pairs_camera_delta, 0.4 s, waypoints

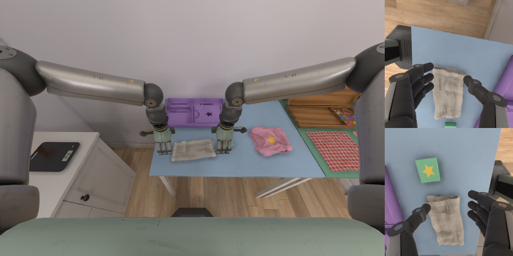R 142 79 658, -1 62 79, 4 79 -62, 75, tips 0 -46 145, 23 46 146, 0 46 146, -23 46 146. L -131 86 653, 0 62 79, -8 -78 62, 59, tips 0 39 144, 23 -38 146, 0 -38 146, -23 -38 146. Base. Head 0 52. Camera 1443, 0 -62 -79

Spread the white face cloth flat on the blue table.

R: position x=+30 y=+6 z=-12 rotation rx=+0.0 ry=-8.3 rz=-10.5 grip=-17 thumb thumb_x=+0 thumb_y=+9 thumb_z=+0 index index_x=+0 index_y=-10 index_z=+0 middle middle_x=+0 middle_y=-9 middle_z=+0 ring ring_x=+0 ring_y=-10 ring_z=+0 | L: position x=+20 y=-1 z=+1 rotation rx=-0.1 ry=+8.5 rz=+10.9 grip=-1 thumb thumb_x=+0 thumb_y=+0 thumb_z=+0 index index_x=+0 index_y=+1 index_z=+0 middle middle_x=+0 middle_y=+1 middle_z=+0 ring ring_x=+0 ring_y=+1 ring_z=+0 | base forward=+0 left=+0 turn_left=+0.0
